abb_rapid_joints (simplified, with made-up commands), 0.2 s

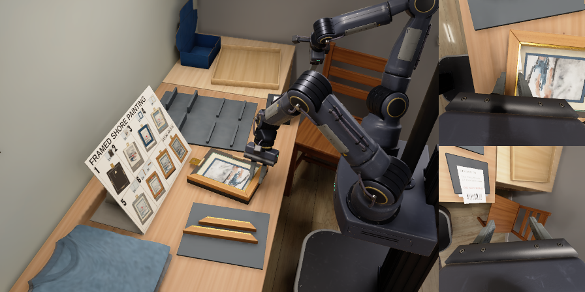R joints -27 -5 -25 118 118 -72 10, 355 -396 277, 15 -57 -81, 21 -78 59, 76. L joints -20 52 5 101 -51 56 -35, 446 91 40, 5 31 -95, 99 -15 0, 24. Torso joints 466. Base. Camera 256 1134 1080, 23 -73 -65, -95 -31 1
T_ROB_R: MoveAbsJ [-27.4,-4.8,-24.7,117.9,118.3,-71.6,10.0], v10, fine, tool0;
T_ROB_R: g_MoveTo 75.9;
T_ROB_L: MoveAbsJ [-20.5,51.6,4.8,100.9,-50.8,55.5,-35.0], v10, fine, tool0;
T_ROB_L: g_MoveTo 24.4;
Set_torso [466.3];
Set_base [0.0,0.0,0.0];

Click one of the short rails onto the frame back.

T_ROB_R: MoveAbsJ [-27.5,-5.0,-24.6,118.1,118.2,-71.6,10.0], v10, fine, tool0;
T_ROB_L: MoveAbsJ [-20.2,51.2,5.1,100.9,-50.5,55.6,-35.5], v10, fine, tool0;
T_ROB_L: g_MoveTo 0.4;
